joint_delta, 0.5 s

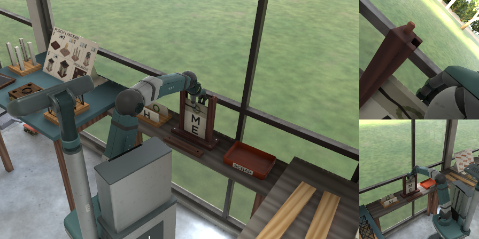R joints 78 13 93 38 0, 192 -561 193, 0 0 -100, 20 -98 0, 25, tips 15 27 124, 21 67 125, 4 67 125. Torso joints 413. Base. Camera -759 423 1118, 59 -54 -59, -66 -75 3

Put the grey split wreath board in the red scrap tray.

R500500501499500492t500505500i501496500m500496500 B500500500
